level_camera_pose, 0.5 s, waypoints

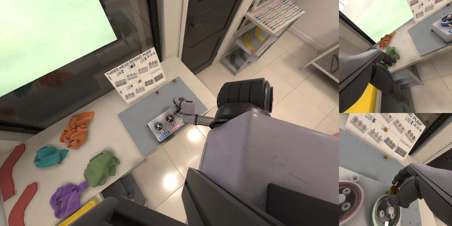R 59 817 330, 1 100 0, -39 1 92, 34, tips 16 22 125, 23 71 126, 5 71 125, -11 41 61, -27 39 55. L -164 710 -249, 0 100 0, 78 0 -63, 96, tips 15 12 123, 26 -105 124, 5 -106 125, -16 -106 122, -40 -102 103. Base. Camera 1732, 0 95 31, 100 0 0
R515704333501600500461501592034t500500500i500500500m500500500r500500500l500500500 L459677188500600500578500437096t500500500i500500500m500500500r500500500l500500500 B500500500

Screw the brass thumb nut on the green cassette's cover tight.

R515704333500600500400500508034t500501500m500501500r500499504l500499504
